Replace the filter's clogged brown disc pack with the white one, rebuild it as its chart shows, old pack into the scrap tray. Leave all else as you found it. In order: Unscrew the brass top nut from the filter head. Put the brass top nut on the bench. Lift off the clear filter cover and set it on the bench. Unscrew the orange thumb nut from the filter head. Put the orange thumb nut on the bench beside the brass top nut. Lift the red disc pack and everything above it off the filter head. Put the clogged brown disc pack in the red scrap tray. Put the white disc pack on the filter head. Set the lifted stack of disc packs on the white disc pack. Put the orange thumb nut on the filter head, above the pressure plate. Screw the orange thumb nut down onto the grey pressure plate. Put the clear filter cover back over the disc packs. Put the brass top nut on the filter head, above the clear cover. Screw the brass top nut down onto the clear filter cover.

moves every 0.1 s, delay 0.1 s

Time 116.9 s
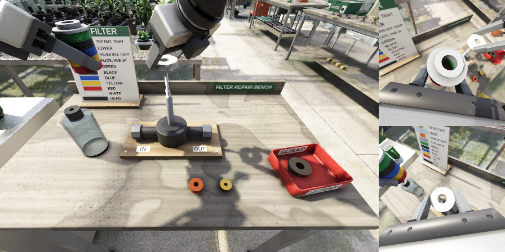C544 R483537341450571550571500570055e579496292 L446536336550571549570500429054e372524261 E500543

R500514500
R500517500
R500518500
R500523500e499505503
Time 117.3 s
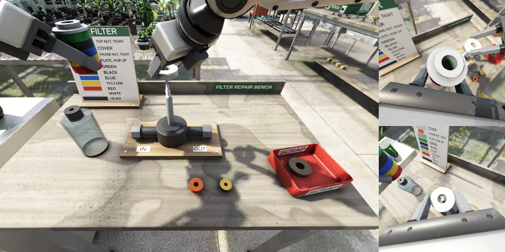C544 R483543341450571550571500570055e579498293 L446536336550571549570500429054e372524261 E500543

R500528500
R500531500
R500532500
R500533500
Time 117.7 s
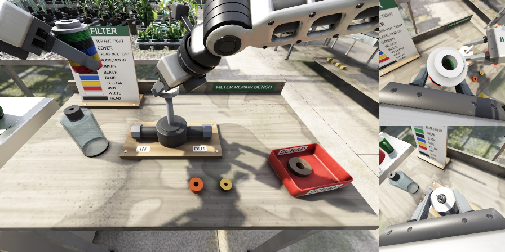C544 R483556341451571550571500570055e579501296 L446536336550571549570500429054e372524261 E500543

R500533499
R501533499e497516508
R500532500e497516508
R500528500e497517507
